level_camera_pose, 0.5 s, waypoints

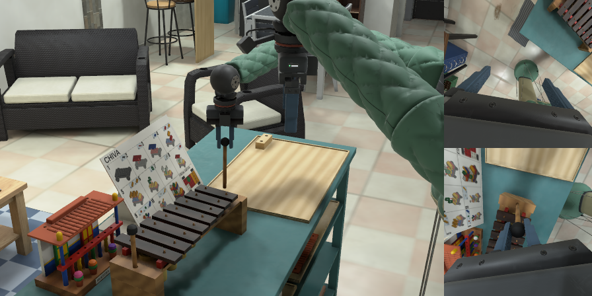R 9 702 1604, 0 100 1, 100 0 -1, 26. L 124 367 979, 0 100 0, 7 0 100, 110. Base. Camera 1003, 0 41 91, 100 0 0
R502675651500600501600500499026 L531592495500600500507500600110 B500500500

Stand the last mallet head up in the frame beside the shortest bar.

R502680651500600501600500499000
